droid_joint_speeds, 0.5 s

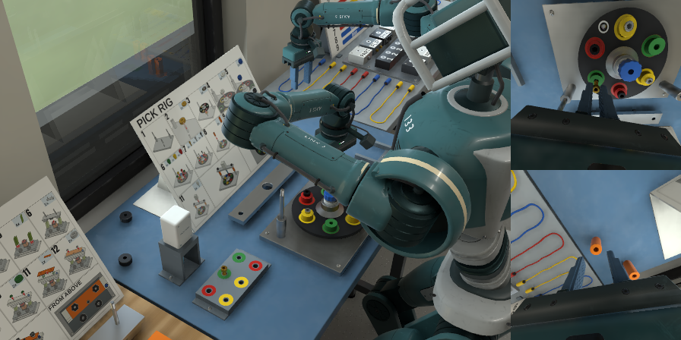R joints 99 42 -110 60 -77 81 -149, 583 -359 909, 0 0 -100, 26 97 0, 40. L joints 103 4 -107 108 -82 71 -94, 320 -53 892, 0 0 -100, 26 97 0, 13. Torso joints 355. Base. Camera -139 934 1780, 44 -64 -63, -83 -56 -1

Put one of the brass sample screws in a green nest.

[0.00, 0.00, 0.00, 0.00, 0.00, 0.00, 0.00, 0.63, -0.08, -0.03, -0.08, -0.02, -0.10, -0.07, 0.02, 1.00, 0.000, 0.000, 0.000, 0.000]
